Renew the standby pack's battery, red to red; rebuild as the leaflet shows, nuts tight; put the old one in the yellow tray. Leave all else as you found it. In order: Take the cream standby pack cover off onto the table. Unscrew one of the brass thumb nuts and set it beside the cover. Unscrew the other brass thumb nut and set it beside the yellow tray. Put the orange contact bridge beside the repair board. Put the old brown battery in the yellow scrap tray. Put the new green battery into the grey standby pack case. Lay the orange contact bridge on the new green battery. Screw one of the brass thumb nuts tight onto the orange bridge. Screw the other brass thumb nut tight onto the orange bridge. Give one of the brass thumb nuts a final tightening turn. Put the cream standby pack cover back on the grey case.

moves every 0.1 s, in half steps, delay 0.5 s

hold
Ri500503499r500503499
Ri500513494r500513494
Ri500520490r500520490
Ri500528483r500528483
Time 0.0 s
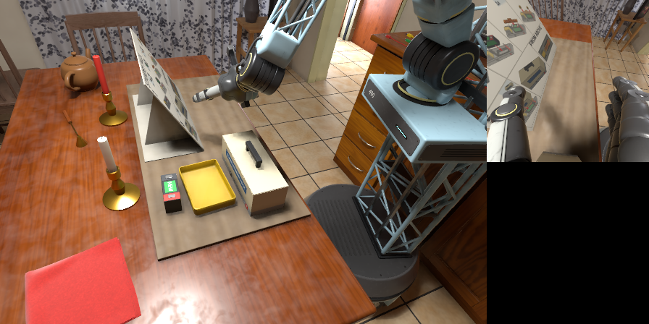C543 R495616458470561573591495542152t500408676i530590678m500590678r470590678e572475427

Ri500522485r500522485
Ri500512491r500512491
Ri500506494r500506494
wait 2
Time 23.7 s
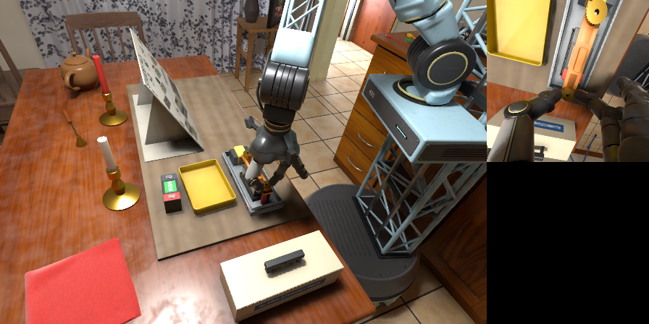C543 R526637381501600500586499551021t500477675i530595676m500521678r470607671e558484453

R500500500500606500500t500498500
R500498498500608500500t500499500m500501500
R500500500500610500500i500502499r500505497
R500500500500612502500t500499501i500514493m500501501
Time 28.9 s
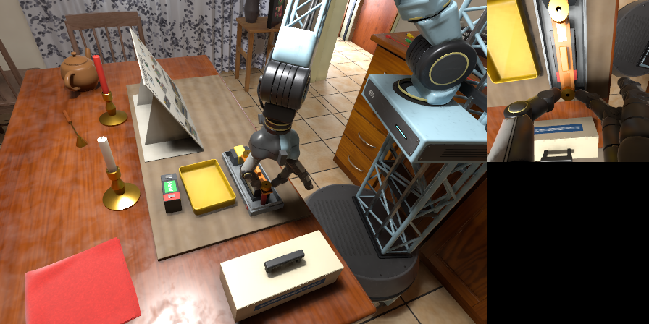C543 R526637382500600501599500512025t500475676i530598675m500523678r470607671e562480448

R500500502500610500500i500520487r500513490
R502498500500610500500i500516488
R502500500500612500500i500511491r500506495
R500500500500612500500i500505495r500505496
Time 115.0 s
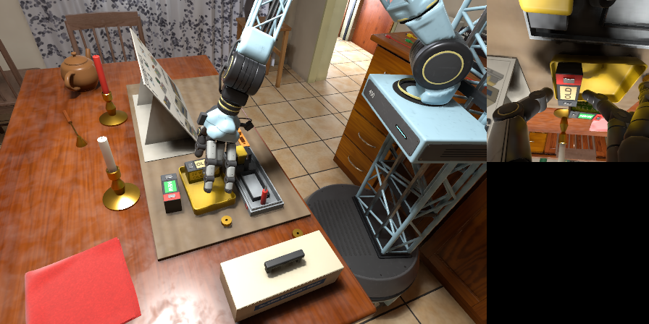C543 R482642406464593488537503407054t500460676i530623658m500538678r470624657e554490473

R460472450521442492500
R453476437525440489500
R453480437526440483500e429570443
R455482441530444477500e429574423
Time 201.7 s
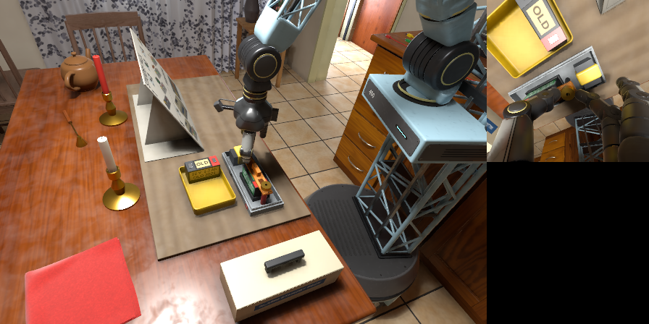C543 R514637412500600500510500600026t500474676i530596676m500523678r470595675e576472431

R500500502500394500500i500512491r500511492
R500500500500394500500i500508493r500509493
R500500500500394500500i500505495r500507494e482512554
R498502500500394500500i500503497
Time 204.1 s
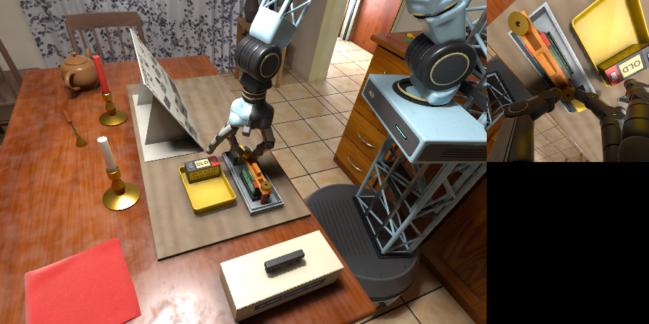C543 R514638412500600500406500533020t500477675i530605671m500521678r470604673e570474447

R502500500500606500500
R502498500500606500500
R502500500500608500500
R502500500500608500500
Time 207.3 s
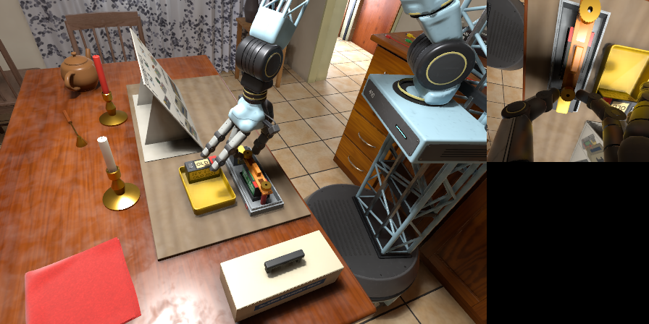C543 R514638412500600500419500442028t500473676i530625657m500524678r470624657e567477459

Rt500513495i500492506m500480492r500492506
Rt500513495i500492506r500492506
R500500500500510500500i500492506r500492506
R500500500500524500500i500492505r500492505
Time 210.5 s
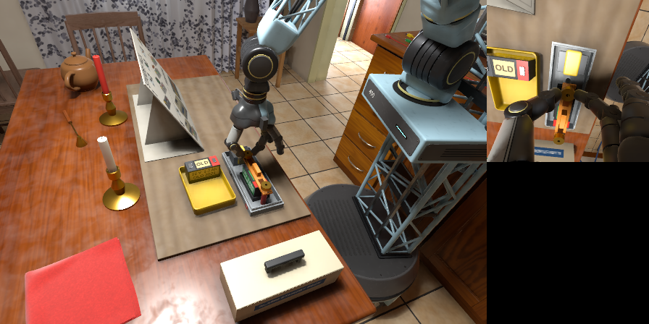C543 R514638412499600500589501545020t500477675i530596676m500521677r470595677e579472418

R500500500
Rt500500499m500501500
Rt500498500m500503500
Rt500497500
hold
Ri500509495r500510495
R500500500500498500500i500516491m500501500r500517491
R500498500500486500500i500521487r500521487
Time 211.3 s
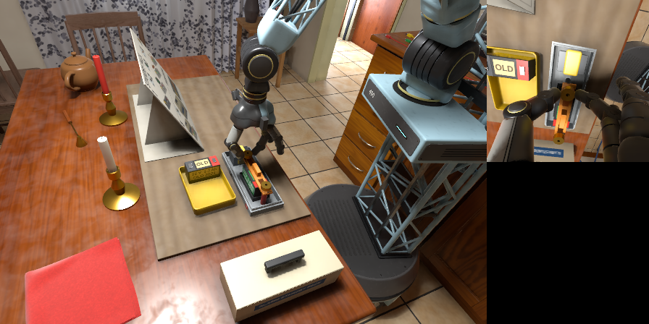C543 R514638412500600500589501546025t500475676i530596676m500523678r470595677e579472418

R500496500500466500500i500519487r500519487e498498522
R500496502500436500500r500513490
R500498502500410500500i500508493r500508493
R500498500500396500500r500504497
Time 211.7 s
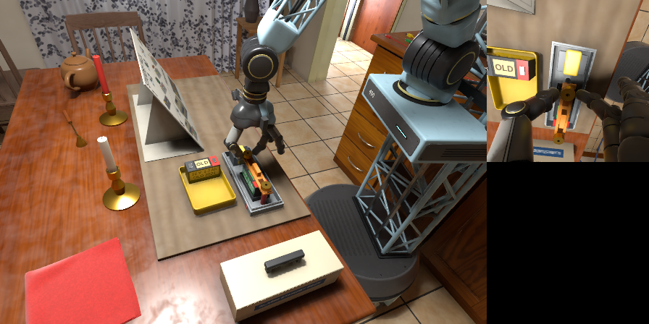C543 R514638412500600500589501546030t500472676i530600674m500525678r470599674e579472418

R500498500500394500500r500505496
R500500500500394500500i500504496e485500548
R500500500500394500500r500502498
R500500500500394500500
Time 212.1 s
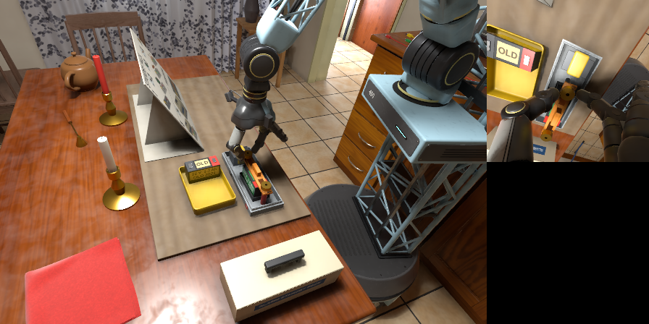C543 R514637412500600500570500572030t500472676i530621660m500526678r470621660e578472422

R500498500500396500500
R500500500500396500500
R500500500500394500500r500503497e483506550
R500500500500394500500
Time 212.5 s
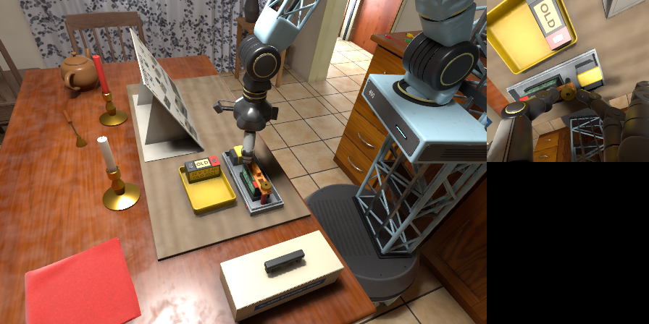C543 R514637412500600500501500600030t500472676i530621660m500526678r470624658e576472431

R500500502500396500500
R500502500500396500500
R500500500500394500500
R500500500500394500500e484514556
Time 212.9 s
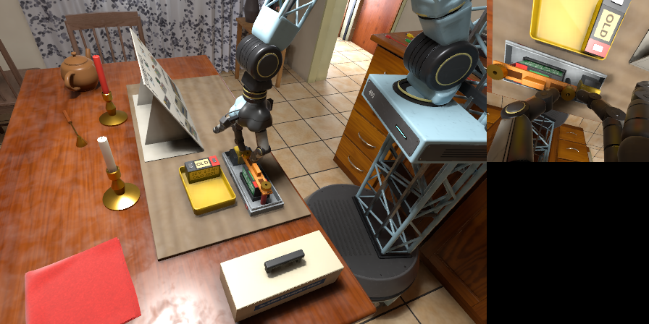C543 R514637412500600500433500574030t500472676i530621660m500526678r470622659e573472439

R500500502500396500500
R500500502500396498500
R500500500500400500500
R500504500500420500500
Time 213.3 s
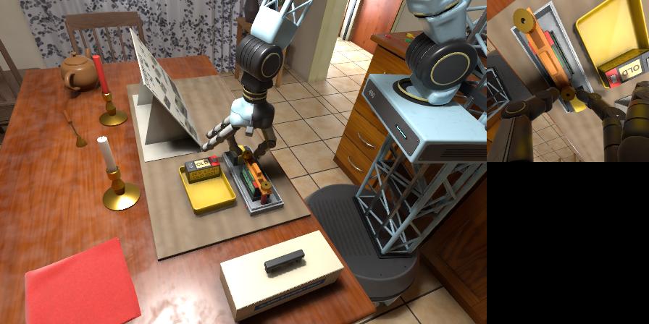C543 R514637412500600500400500508030t500472676i530621660m500526678r470622659e570474449

R500506500500448500500t500501500i500503497m500498500r500502498
R500504500500476500500t500505500m500495500
hold
R500500500500500500500m500495500r500503497
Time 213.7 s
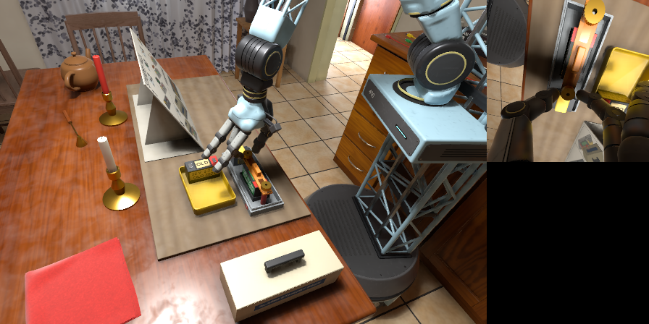C543 R514637412500600500422500438030t500472676i530621660m500526678r470622659e567476459

R500500500t500499500m500499500
Rt500507498i500502498m500488496r500502498
R500500500500504500500t500515494i500499501m500476490r500498501
R500500500500522500500t500521492i500495504m500468485r500495504
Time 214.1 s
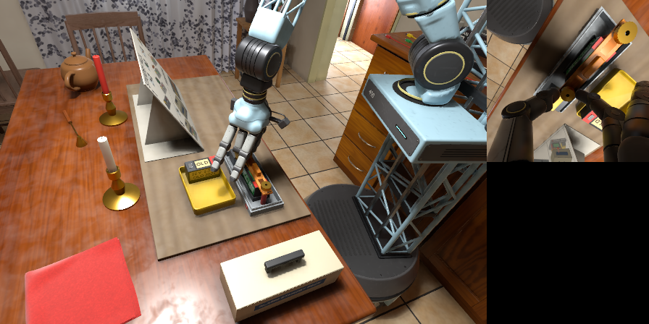C543 R514638412500600500446499416026t500474676i530621661m500523678r470621660e565479465

R502500500500540500500i500493505r500493505e504494485
R502500500500550500500t500520492i500492506m500469485r500495504
R502500500500552498500i500492505m500470486r500497502
R502498500500552498500i500492505r500499500
R500498500500552500500
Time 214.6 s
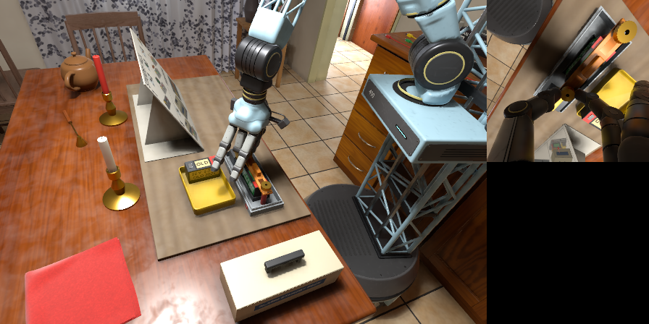C543 R514638412500600499444499417021t500476675i530619662m500521678r470617663e565479465

R502498500500552500500i500493504r500501499
R502498500500550500500
R500498500500532500500t500518493i500494503m500472487
R502498500500514500500t500520492i500496502m500469486
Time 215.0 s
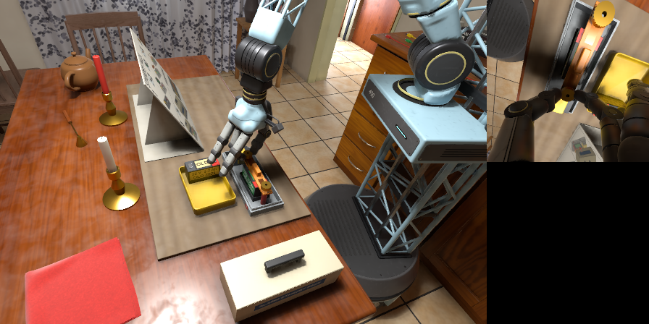C543 R514638412500600499419500441020t500477675i530609669m500520678r470608670e566477461

Ri500496502
Ri500496501
Ri500497501
R500500500500510500500i500497501
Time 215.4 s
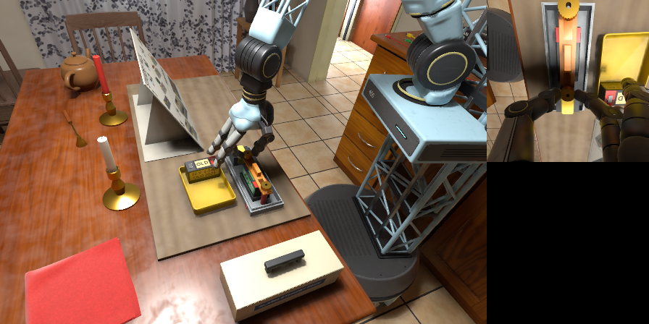C543 R514638412500600499404500473020t500477675i530602673m500520678r470603673e568476456

R500498500500528500500
R500498500500542500500
R502500498500548500500
R500498500500550500500
R500498500500550498500e504496481
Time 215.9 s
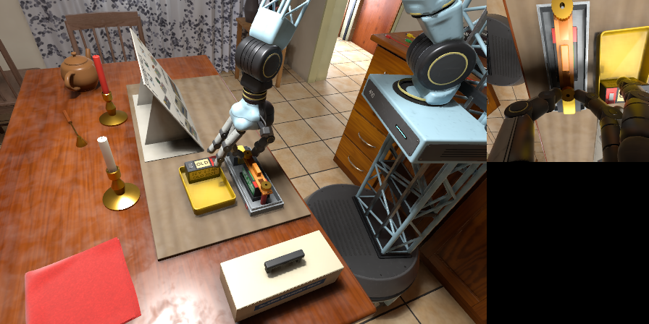C543 R514638412500600499403500475020t500478675i530596676m500520678r470603673e568475455

R500498498500540498500
R500500500500522500500
hold
hold
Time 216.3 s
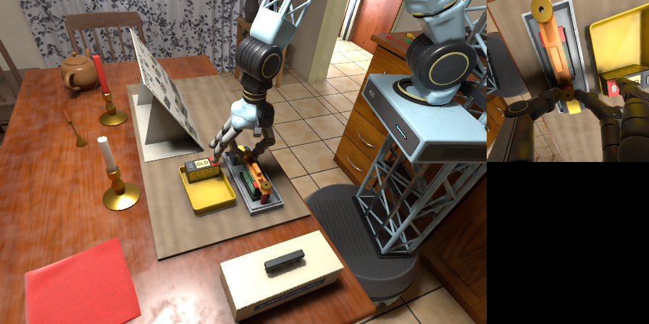C543 R514638412500600499400500500020t500477675i530595676m500520678r470603673e569474451

Rt500515495m500476490r500504498
Rt500505498m500492497r500501499
Rt500499500m500500501r500501500
Rm500501500r500499501
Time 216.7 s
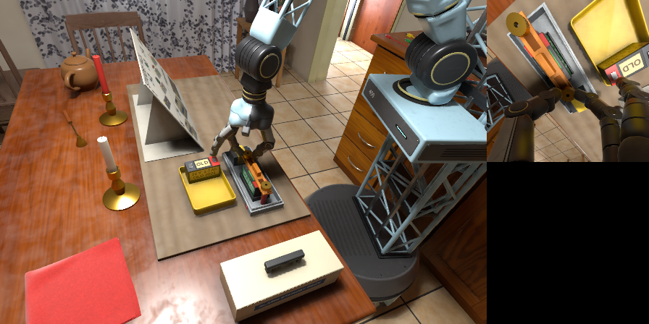C543 R514638412500600499403500526020t500477675i530595676m500520678r470603673e570474448

Rr500496503
Rt500499499m500500499
Rt500497500i500504498m500503500r500502499
Rt500493500i500512494m500507500r500510494
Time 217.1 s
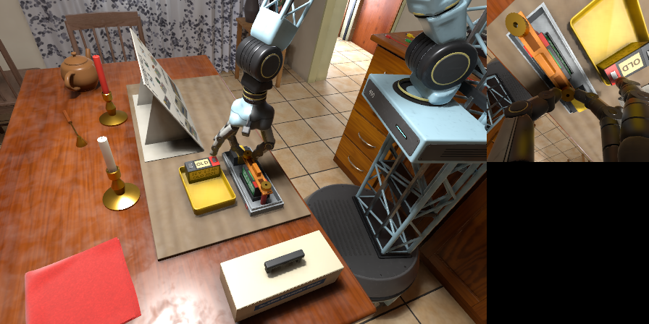C543 R514638412499600500403500526021t500477675i530595676m500521678r470604673e570474448

Rt500493501i500517491r500512492
Rt500496501i500516490m500504500r500516489
R502496500t500499500i500516489m500501500r500510493
R502476500i500513490r500511492
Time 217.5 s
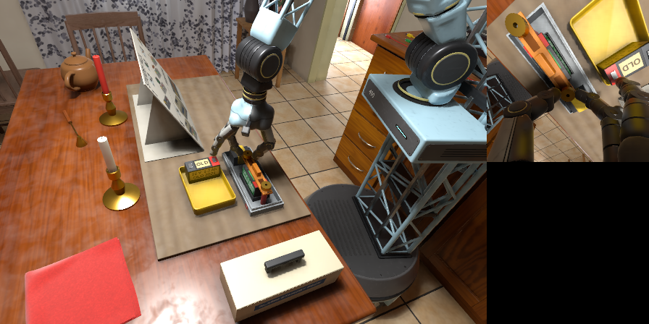C543 R514638412500600500404500526025t500475675i530595676m500523678r470601675e570474448

R502454500500496500500i500511492m500499500r500509493
R502436496500480500500t500504499i500504496m500494498r500506495
R503434490502460500500t500501500i500502498m500498500r500504496
R509442475502444498500i500501499e531484525
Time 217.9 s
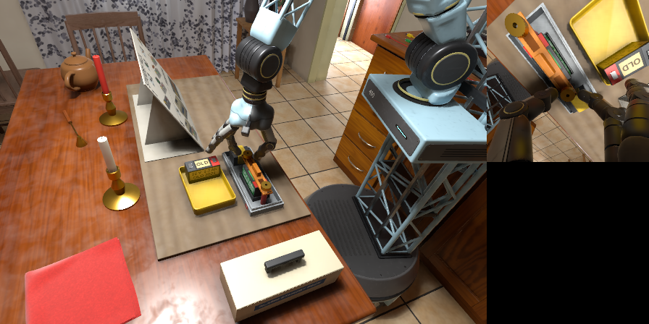C543 R514638412500600500404500527037t500469676i530610668m500529678r470611668e570474447

R516456458500436498500i500505496m500502501e518490518
R522472439500432498500e505498506
R526484425500432500500i500502498e495502494
R529490418500432500500
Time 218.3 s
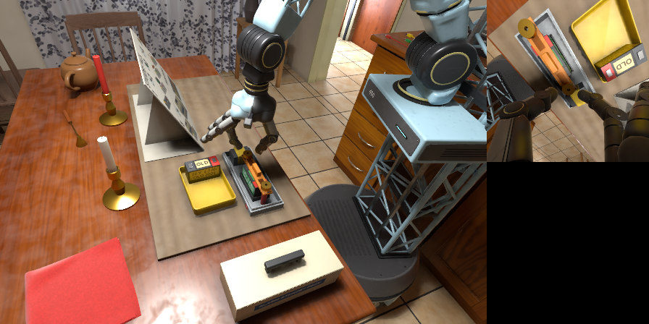C543 R514630412499600499402500521035t500470676i530624658m500528678r470623658e576470449

R530494420500432500500
R526500427500432498500
R523512435500434498500
R515528454500438500500
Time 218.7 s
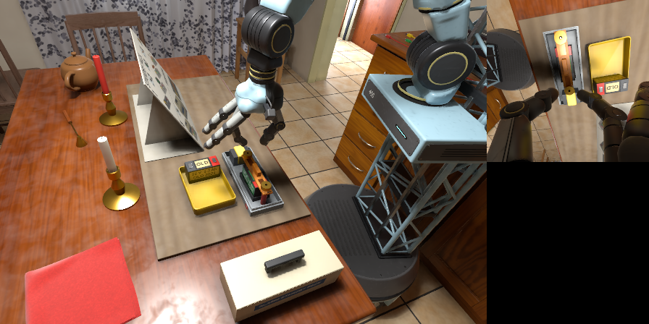C543 R517620404500600500402500478033t500470676i530624657m500527678r470625657e580467452

R511542473500444500500
R507544487500460500500
R502538496498478500500
R502522500498492500500
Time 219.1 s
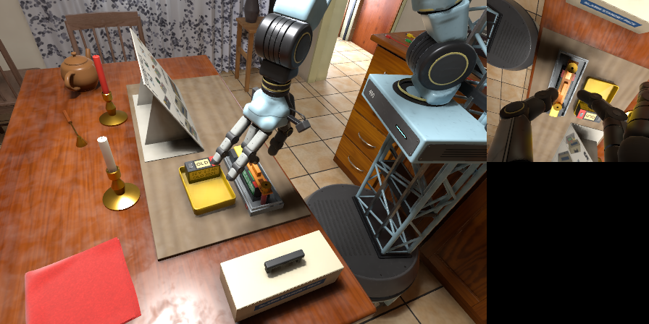C543 R523619388500600500424500435034t500470676i530624657m500527678r470625657e578469450

Re493506507
R500500500500500500500
hold
hold
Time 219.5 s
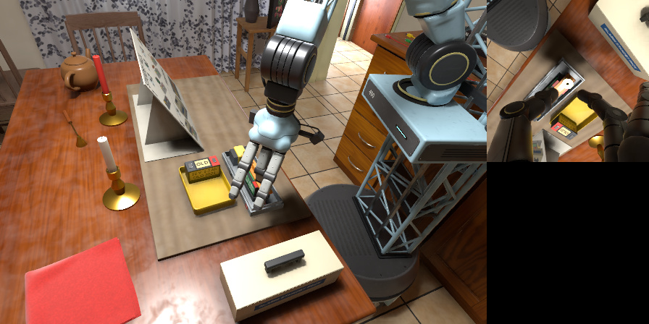C543 R525626381500600501454501411034t500470676i530624657m500527678r470625657e570474448

hold
hold
R502518502
R502536504t500501500m500498500
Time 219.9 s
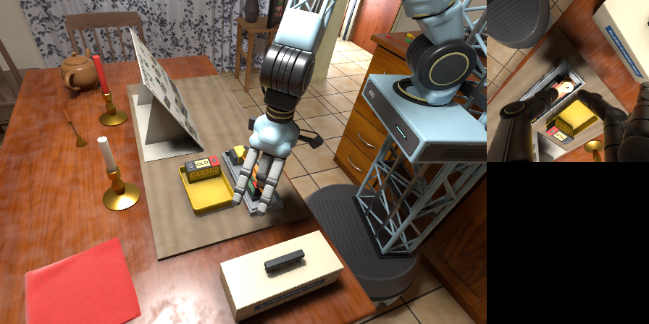C543 R526629381500600500458500409034t500470676i530624657m500527678r470625657e567476449

R502544504t500504500m500495500
R500534502m500495500
R500520500t500504500m500495500
Rt500504500m500499500
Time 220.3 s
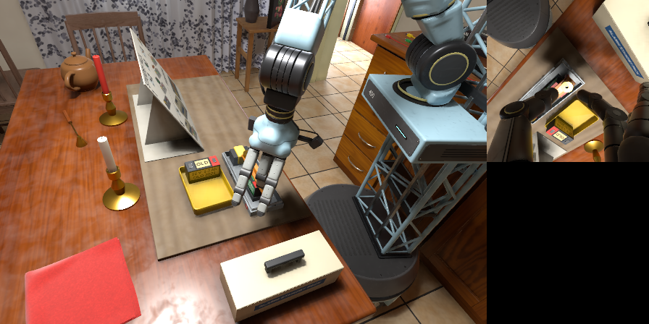C543 R526629381500600500458500409034t500470676i530624657m500527678r470625657e567476449

Rt500504500
Rt500499500m500499499
Rt500506498i500497502m500486496r500497503
Rt500514495i500493506m500475490r500494505
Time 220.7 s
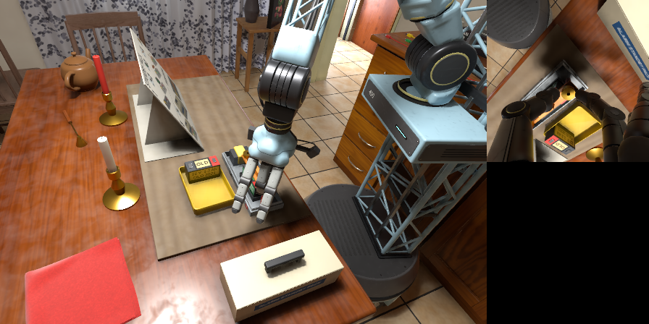C543 R526637382500600500458500409027t500473676i530624657m500524678r470625657e563479446

Rt500520492i500492506m500468485r500493506
R500500502500514500500i500492506r500492506
R500498502500540500500t500520492i500492506m500469486r500492506
R500498502500546500500i500492505r500492506
R500498500500528502500i500492505r500492505
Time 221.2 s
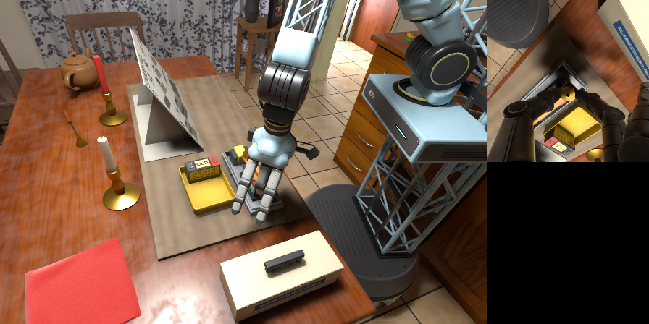C543 R526638381500600500458500409023t500475676i530623658m500522678r470624657e563480446

Ri500492505r500492505
Ri500492505r500492505
Ri500492505r500492505
Ri500491504r500492505
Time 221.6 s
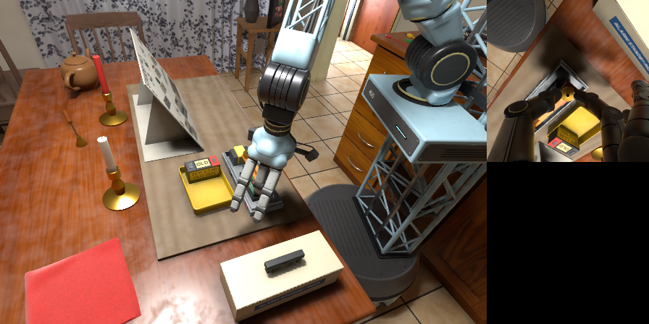C543 R526638381500600500447500415020t500477675i530614665m500520677r470615664e564479444

Rr500493504
hold
hold
Ri500499501r500499500
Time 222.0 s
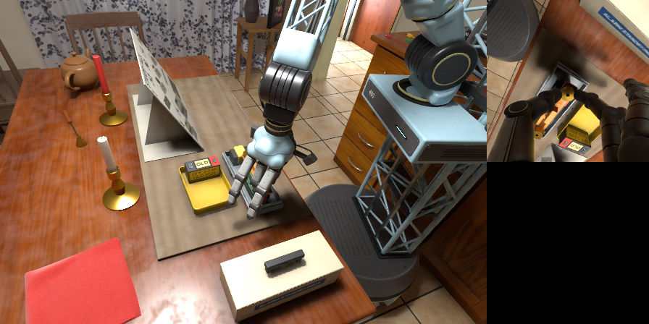C543 R526638381499600500438500422020t500477675i530604671m500520677r470606671e565478442

hold
hold
R500498500500520498500r500498500
R500498500500538498500
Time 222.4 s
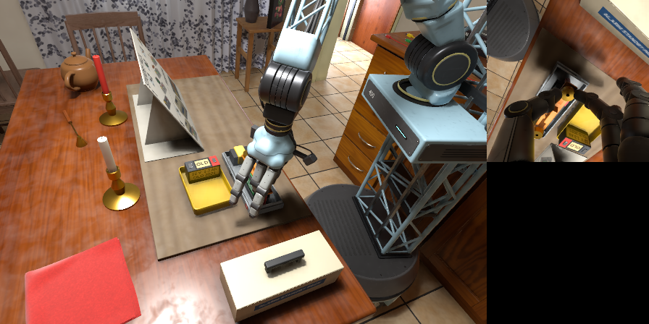C543 R526638381499600500438500422020t500477675i530595675m500520677r470597676e565478442

R500498500500548500500
R500496500500548500500e512492483
R500496500500548500500
R500498502500544500500
R502498500500530500500
hold
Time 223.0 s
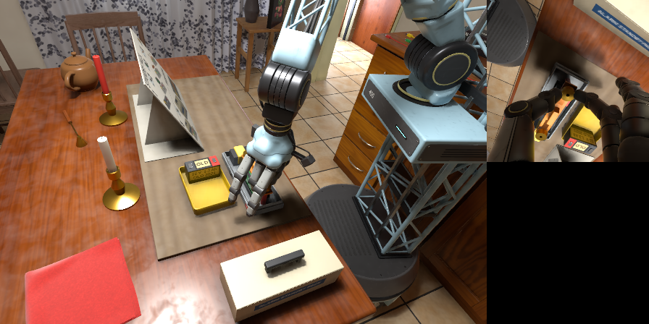C543 R526638381500600500429500430020t500477675i530595676m500520677r470594676e566478441

hold
hold
R500498500500514500500
R500498502500530500500
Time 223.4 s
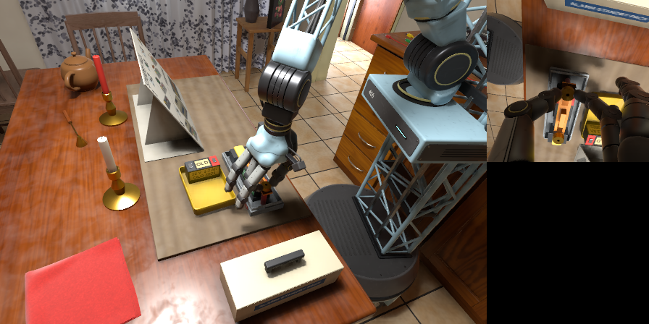C543 R526638381500600500410500457020t500477675i530595676m500520678r470594676e568476437

R500498500500538500500
R500498500500536500500
R500498500500524500500
hold
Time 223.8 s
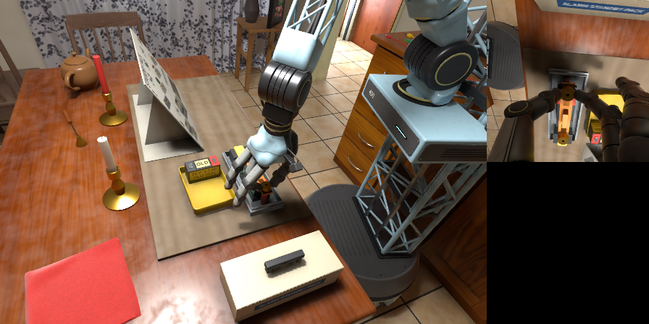C543 R526638381500600500408500461020t500477675i530595676m500520678r470594676e568476436

hold
Rt500515494m500476490
Rt500505498m500492497
Rt500499500m500500501
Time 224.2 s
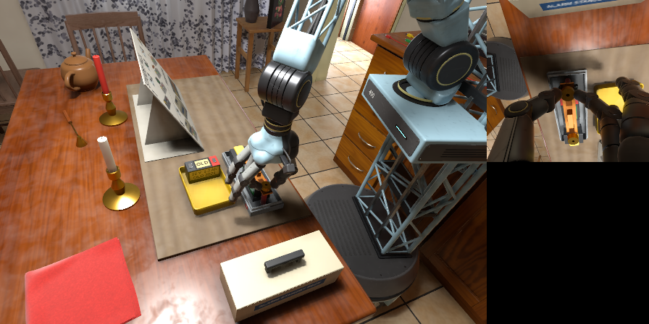C543 R526638381500600500402500482020t500477675i530595676m500520678r470594676e570475434

Rm500501500
Rt500499500
Rm500500499
Rt500497500i500502499m500503500r500502499
Rt500494500i500511494m500506500r500511495
